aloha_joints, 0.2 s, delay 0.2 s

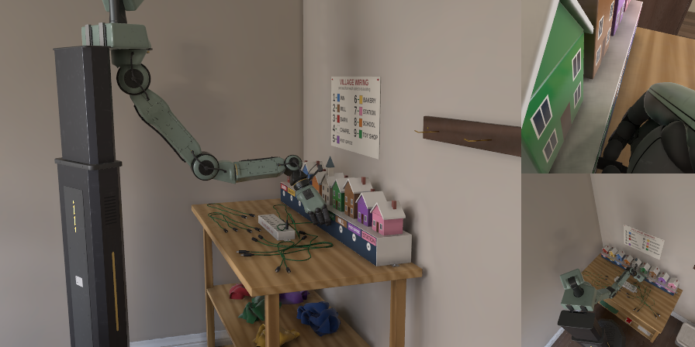R joints 32 31 62 -30 -75 105, 618 -449 42, 43 -11 -90, -56 -81 -17, 0, tips 19 42 128, 25 66 131, 8 55 75, -13 51 67. Torso joints 691. Base. Camera -1096 -1793 613, 70 69 -17, 70 -71 -2
[0.564, 0.544, 1.091, -0.522, -1.308, 1.841, 0.00, 0.019, 0.042, 0.128, 0.025, 0.066, 0.131, 0.008, 0.055, 0.075, -0.013, 0.051, 0.067, 0.691, 0.000, 0.000, 0.000]

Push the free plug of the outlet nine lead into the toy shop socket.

[0.562, 0.541, 1.103, -0.520, -1.316, 1.833, 0.02, 0.019, 0.038, 0.128, 0.024, 0.069, 0.130, 0.008, 0.054, 0.076, -0.013, 0.051, 0.067, 0.691, 0.000, 0.000, 0.000]
